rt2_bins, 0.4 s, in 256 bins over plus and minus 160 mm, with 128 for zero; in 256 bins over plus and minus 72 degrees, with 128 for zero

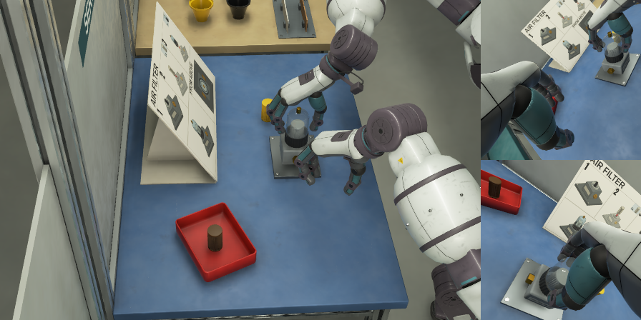R 633 38 970, 0 -2 -100, 99 13 -1, 60, tips 21 18 153, 30 98 155, 6 98 154. L 553 302 1062, -1 0 -100, -92 40 1, 60, tips 21 -18 153, 30 -99 154, 6 -98 154. Camera 645 1312 2126, 7 -70 -71, -99 -11 1

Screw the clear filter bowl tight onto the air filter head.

0 127 127 128 128 128 190 126 128 128 128 128 128 128 128 128 128 128 128 128 128 128 128 125 128 128 128 128 128 128 128 128 128
